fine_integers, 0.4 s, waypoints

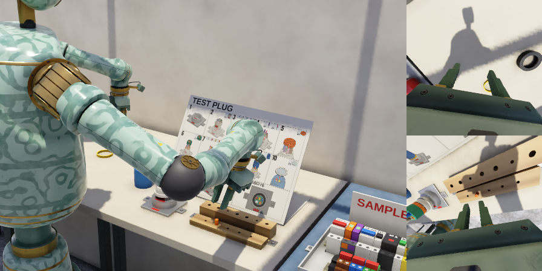R 420 -299 91, -16 24 -96, 25 -93 -28, 21. L 444 397 76, 0 1 -100, -19 -98 -1, 64. Base. Camera -263 -1272 748, 50 78 -37, 84 -53 2
41959,-29856,9060,-28429,-3928,1785,2135,44423,39737,7591,-31173,3014,89,6371,0,0,0

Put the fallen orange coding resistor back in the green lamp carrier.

41954,-29773,9354,-28362,-10321,537,2135,44421,39746,7589,-31175,3014,86,6371,-5,-8,-3
